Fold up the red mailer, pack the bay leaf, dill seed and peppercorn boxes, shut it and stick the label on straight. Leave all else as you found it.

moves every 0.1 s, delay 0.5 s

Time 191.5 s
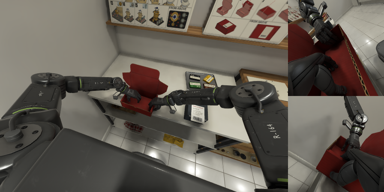C555 R515656331474596489409480536004t515532602i518549605m503549603r489549602l477551592e581568291 L481659350501600501400501507049t512492605i518430605m503430605r490429602l477428592e410577314 E518555

hold
hold
R496507500498498497500 L499506500
R496503500497496494500e491496505 L499500500
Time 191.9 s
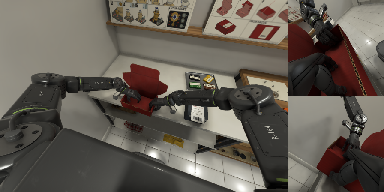C554 R515657331472595489409478535004t515532602i517548604m503548604r490548601l477551592e582569290 L481659350501600501400501507049t512492604i518430605m503430605r490429602l477428592e410577315 E518555

R495500500497493494500 L499487500499501497500
R496498500498491496500 L498471500t500494500
R497497500499492498500 L496451500t501498500
R500498499500494500500e497505500 L491438500500500498500t501504500
R501498499501496500500t499516493i500486495m501495498l500499500 L481437502500497496500t501505500
R502499500501496501500t499513495i500487496r499500500 L468442507500494494500
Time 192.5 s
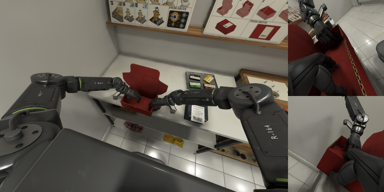C555 R515657330477596487407482533004t515532602i517548604m503548604r490548601l477550592e580567291 L481659349501600500400501507048t512491604i518430605m503430605r490429602l477428592e409577313 E518555

R502499502500496500500t498510497i500489497m500497499r499501501e499509498 L453452512499491491500
R502500502500496500500i499489496m500497499 L442462518499489490500
R502500502500496500500t499511496i499490496 L434471522499487490500
R502500502r500499500 L431477525500487491500t500501500
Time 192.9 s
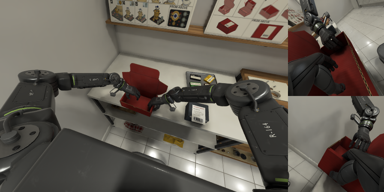C555 R514656329480597483404485525004t516533602i517550605m503549604r490548601l477550591e579567290 L480645348504600500400504508045t512488604i518430605m503430605r490429602l477428592e403569309 E518555

L431480527500487492500
R502500500 L434483526501487493500
L445487522501489495500
L458490516501492496500
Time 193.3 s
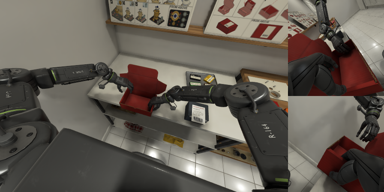C555 R515656330481597483404484521004t515532603i518549605m503549605r489549602l477549591e578569290 L466631352512599500401512498048t512490604i518430605m503430605r490429602l477428592e392563300 E518555

L474494510
hold
L495499501500499500500
hold
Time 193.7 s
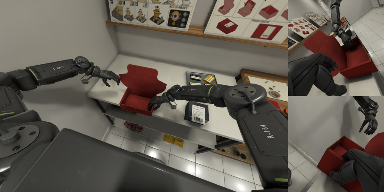C555 R515656331481597482403484519004t515532603i518549605m503549605r489548602l477549591e578569290 L446624361521598503403521485048t512491604i518430605m503430605r490429602l477428592e387561294 E518555

hold
hold
hold
hold
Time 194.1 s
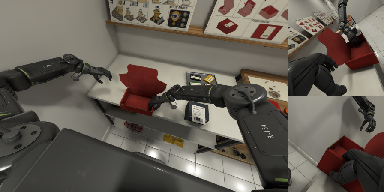C555 R516656331481597483403484519004t515532603i518549605m503549605r489548602l477549591e578569290 L438623364524597504405524480048t512491604i518430605m503430605r490429602l477428592e387560293 E518555

R501499498 L501499498
R501499496
hold
L501499498
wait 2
B501500500
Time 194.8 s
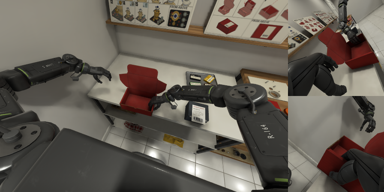C555 R516656330481597482403484519004t515532603i518549605m503549605r489548602l477549591e579569289 L437623364523597504405524480048t512491604i518430605m503430605r490429602l477428592e387560293 E518555

B508498500
B520496500
B533493500
B542491499
B546490499
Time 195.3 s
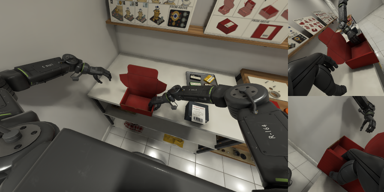C555 R516656330481597483403484519004t515532603i518549605m503549605r489548602l477549591e579569290 L437623364523597504405524480048t512491604i518430605m503430605r490429602l477428592e387560293 E518555

Rt500512495r501498499 B545491499
Rt500513494i499490496 B538492500
Rt501515493i499488495m500496498 B527494500
Rt500514494i499489496r500499500 B513497500
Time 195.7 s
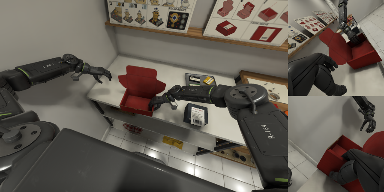C555 R516655331481597483403484519004t515532603i518549605m503549605r489549602l477549592e581569293 L438622365524597505405524480048t512491604i518430605m503430605r490429602l477428592e389561297 E518555

Rt500513495i500489496
Rt500511496i500490497
Ri500490496
hold
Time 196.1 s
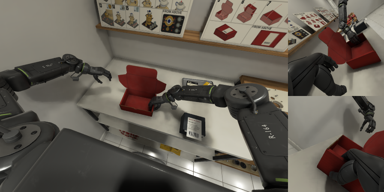C555 R515656329481596482403484519004t515532603i517549605m503549605r490548602l477549592e579569289 L437623363523597504405524480048t512491604i518430605m503430605r490429602l477428592e386560292 E518555

hold
hold
hold
hold
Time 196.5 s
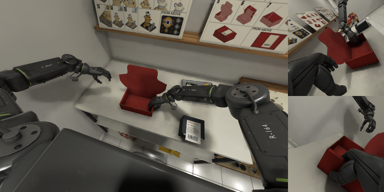C555 R516655330481597483403484519004t515532603i517549606m503549604r490548602l477549592e579569290 L437622364524597505405524480048t512491604i518430605m503430605r490429602l477428592e387560293 E518555

hold
hold
Rt500511496i500492497m500498499r500499500
Rt500505499i500497499m500499500
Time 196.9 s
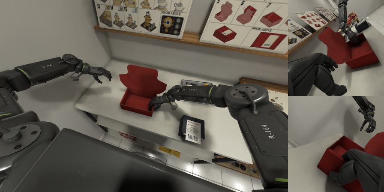C555 R516656330481597482403484519004t515532603i517549605m503548604r490548602l477549592e579569289 L437623364523597504405524480048t512491604i518430605m503430605r490429602l477428592e387560293 E518555

Rt500499500i500501500m500501500r500501500
Rt500499500m500501500l500501500
Rt500498500i500502500m500502500r500503500l500503500
Rt500498500i500502500m500502500r500503500l500504500
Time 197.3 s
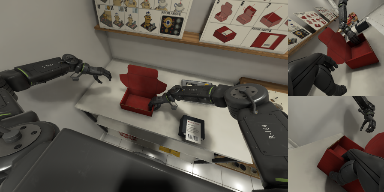C555 R516656330481597482403484519004t515532603i517549605m503548604r490548602l477549592e579569289 L437623364523597504405524480048t512491604i518430605m503430605r490429602l477428592e387560293 E518555

Rt500495500i500505500m500505500r500506500l500506500
Rt499489501i500510500m500510500r500510500l500510500
Rt498483501i500515500m500515500r500514500l500514500
Rl500513500
Rt498491500m500508500r500509500l500509500
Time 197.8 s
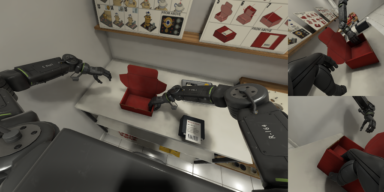C555 R516656330481597483403484519009t515529603i517552605m503551605r490550602l477552592e579569289 L437623364523597504405524480048t512491604i518430605m503430605r490429602l477428592e387560293 E518555

hold
hold
hold
hold
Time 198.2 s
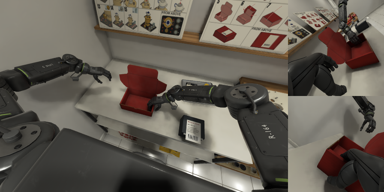C555 R516656330481597483403484519038t514515605i517566606m503564605r490564602l477566592e579569289 L437623364523597504405524480048t512491604i518430605m503430605r490429602l477428592e387560293 E518555

R501496499
R501491499
R501482498e508490499
R501473498e512486498
R503463497e518481496
R506457494e523476493
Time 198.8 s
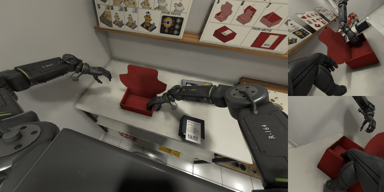C555 R516656330481597483403484519044t513511604i517568605m503568605r490568602l477570592e579569289 L437623364523597504405524480048t512491604i518430605m503430605r490429602l477428592e387560293 E518555

R513452487500502500500e532471488
R521450479501504500500e539463482
R532454471502508501500e547459473 Le501503501
R541461465502512501500e551461464
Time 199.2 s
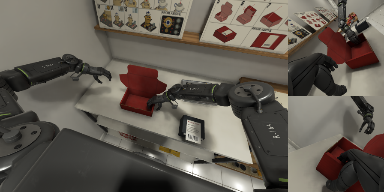C555 R516650330481597483403484520044t513511604i517568605m503568605r490568602l477570592e582565289 L437623364523597504405524480048t512491604i518430605m503430605r490429602l477428592e387560293 E518555

R541472465502513501500e546468462
R534481470502512501500
R523489480501508501500
hold
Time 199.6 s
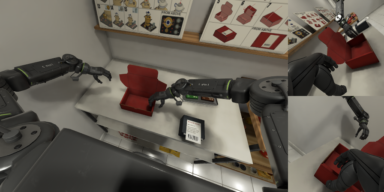C555 R520636326481597484404485522044t513511604i517568605m503568605r490568602l477570592e594554284 L437622364523597504405524480048t512491604i518430605m503430605r490429602l477428592e387560293 E518555

hold
R502499497
hold
hold
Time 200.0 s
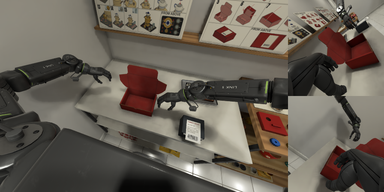C555 R531627317478597490407483534044t513511604i517568605m503568605r490568602l477570592e606545274 L437622364523597504405524480048t512491604i518430605m503430605r490429602l477428592e386561293 E518555

hold
R498499499501501501500
R489496500503502505500
R476491501506504512500
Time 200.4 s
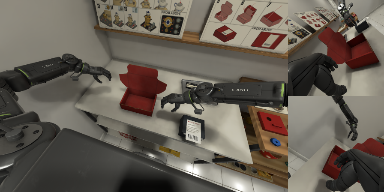C555 R533626315478597490408482536044t513511604i517568605m503568605r490568602l477570592e607544272 L437622364523597504405524480048t512491604i518430605m503430605r490429602l477428592e387561293 E518555

R464483504510508519500e509534492
R458475508513514524500e512546486
R462467512516521526500e515554478
R475464517516528524500e517563468
R496466518514534519500
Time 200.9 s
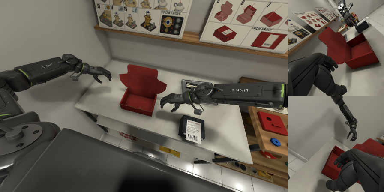C555 R530625316474596493410478537044t513511604i517568605m503568605r490568602l477570592e608546271 L437622364523597504405524480048t512491604i518430605m503430605r490429602l477428592e387561293 E518555

R520475515509538510500e516567448
R541487507503538501500e515561440
R555500495496535493500e512553435
R562511481490529486500e511542434
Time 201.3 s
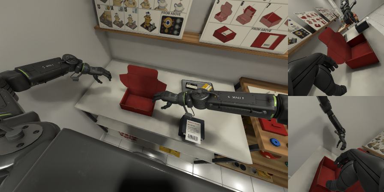C555 R517617320451586513426451546044t513511604i517568605m503568605r490568602l477570592e612560267 L437623364523597504405524480048t512491604i518430605m503430605r490429602l477428592e387561293 E518555

R562519469486521482500e508531437
R556521461485513480500e506521444
R547520459485507481500e505512453
R535516463487503484500e503506464
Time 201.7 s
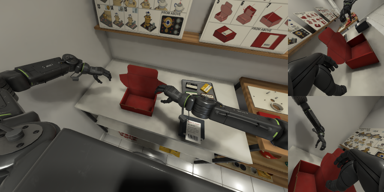C555 R525610325455581537452443566044t513511604i517568605m503568605r490568602l477570592e617578251 L437623364523597504405524480048t512491604i518430605m503430605r490429602l477428592e387561293 E518555

R524511472490500488500e502503476
hold
hold
hold
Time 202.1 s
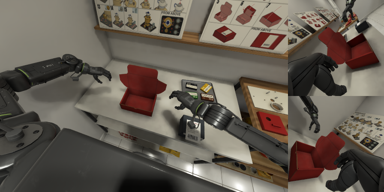C555 R543616315478592531457462582044t513511604i517568605m503568605r490568602l477570592e619586233 L437623364523597504405524480048t512491604i518430605m503430605r490429602l477428592e387561293 E518555

R501500498
hold
hold
R501500498500501500500 L502499499
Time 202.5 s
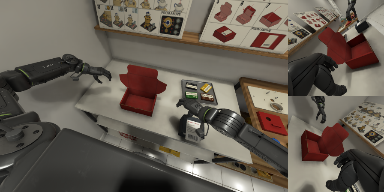C555 R549619308487596523454474585044t513511604i517568605m503568605r490568602l477570592e620587227 L437623365523597504405524480048t512491604i518430605m503430605r490429602l477428592e387561293 E518555

R503500497 L504499500500501500500 B500500503
R505500496500502500500 L509499502500502500500 B500500508
R508499494500503500500 L513499504500503500500 B500500512
R511499491500504500500 L518499506500503500500 B500500515
R514500489500504500500 L522499507500504500500 B501500518
R515500488500505500500 L526499507500505500500 B501500520
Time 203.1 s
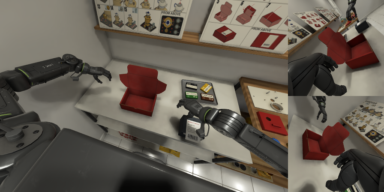C555 R549619308488597523454474585044t513511604i517568605m503568605r490568602l477570592e620587226 L438623365523597504405524480048t512491604i518430605m503430605r490429602l477428592e387561293 E518555

R517500488500505500500 L529499508500506500500e516504520 B501500522
R517499487500506500500 L531499508501506500500 B500500522
R517500486500506500500 L530499507501506500500 B500500522
R516499486500506500500 L529499507501505500500 B500500520
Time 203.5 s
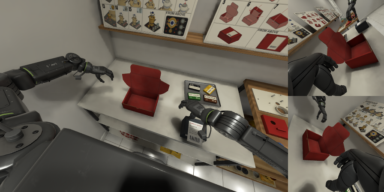C555 R552619306488597523457474587044t513511604i517568605m503568605r490568602l477570592e621585223 L442622366524597503404524483048t512491604i518430605m503430605r490429602l477428592e389563297 E518555

R514500486500505500500 L527499506500505500500 B501500519
R512500489500504500500 L524499505500504500500 B501500516
R510500491500503500500 L519499504500504500500 B500500512
R507499493 L514499502 B500500508
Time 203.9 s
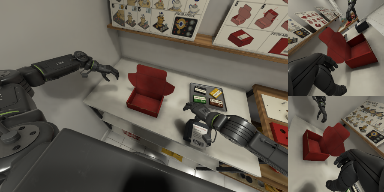C555 R557619302490597524462474589044t513511604i517568605m503568605r490568602l477570592e623581217 L451623369524597502403524489048t512491604i518430605m503430605r490429602l477428592e394564302 E518555

R504499494500502500500 B500500504
hold
R501500498
hold
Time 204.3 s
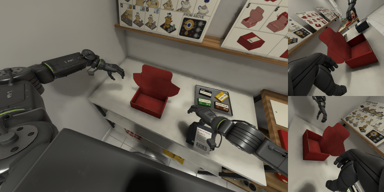C555 R561619299491597524467474591044t513511604i517568605m503568605r490568602l477570592e624576212 L458623371524597501403524494048t512491604i518430605m503430605r490429602l477428592e398565306 E518555

L501499499
hold
hold
hold
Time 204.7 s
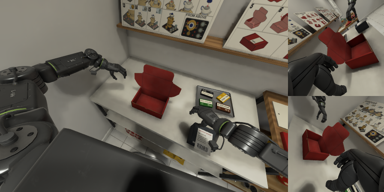C555 R562619298491597524468474591044t513511604i517568605m503568605r490568602l477570592e624575211 L460623371524597500403524495048t512491604i518430605m503430605r490429602l477428592e399566308 E518555

hold
E488499
E461498
E430497
E409497
E410497
E433498
hold
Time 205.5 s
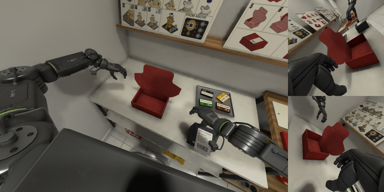C555 R561619299491597524466474591044t513511604i517568605m503568605r490568602l477570592e625575213 L458623371524597501403524493048t512491604i518430605m503430605r490429602l477428592e398566306 E517555

hold
hold
hold
hold
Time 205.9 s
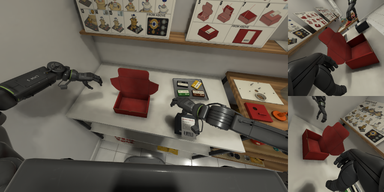C554 R534620316483597520438474574044t513511604i517568605m503568605r490568602l477570592e624575257 L414623348522597509411524461048t512491604i518430605m503430605r490429602l477428592e379566266 E497554

hold
R504502508499503500500t500499500m500501500r500501500l500501500
R508506520498506499500t500493500i500506500m500506500r500506500l500504500
R514511539496511498500t500488500i500512500m500512500r500512500l500511498
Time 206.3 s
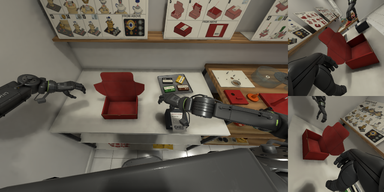C554 R527620318482597518431474568044t513511604i517568605m503568605r490568602l477570592e621575268 L404623340521597511415524453048t512491604i518430605m503430605r490429602l477428592e376566256 E492554

R520516556494516497500t500488500i500512500m500512500r500511500
R525520570493519496500
R528522578492522495500r500503500
R529522581492523495500
R530522582492524495500l500501500
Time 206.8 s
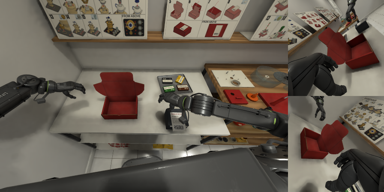C554 R529621323483597517435476572055t513506604i517573606m503573605r490574602l477575591e620577269 L404623340521597511415524453048t512491604i518430605m503430605r490429602l477428592e376566256 E492554

R530523582492524495500
R529524581492523495500
R526530573493521495500
R522535560494517496500
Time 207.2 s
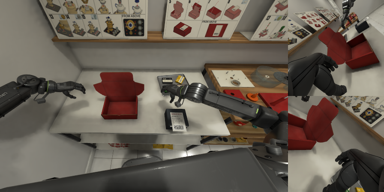C554 R537628345490599511450486586070t512498604i517581605m503581605r490581602l477581589e614583276 L404623340521597511415524453048t512491604i518430605m503430605r490429602l477428592e376566255 E492554

R515536541497512497500
R509533523499507498500e476509514
R505523510
R503513503501502499500
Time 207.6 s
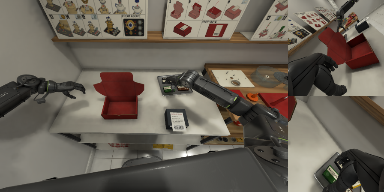C554 R546636370497600503472496596070t513498604i517581605m503581605r490581602l477581590e602590288 L404623340521597511415524453048t512491604i518430605m503430605r490429602l477428592e376566255 E492554

hold
hold
hold
hold
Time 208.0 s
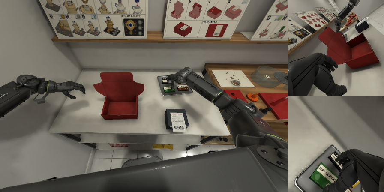C554 R550646380499600499481500598070t513498604i517581605m503581605r490581602l477581590e594593293 L404623339521597511415524453048t512491604i518430605m503430605r490429602l477428592e376566255 E492554

R500511500
R501522500500499500500
R501528500
R501526500
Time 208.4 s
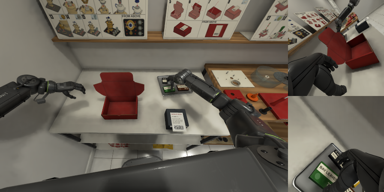C554 R550648381500600500482500598070t513498604i517581605m503581605r490581602l477581590e593593293 L404623340521597511415524453048t512491604i518430605m503430605r490429602l477428592e376566255 E492554

R500520499
R500515499
hold
hold
hold
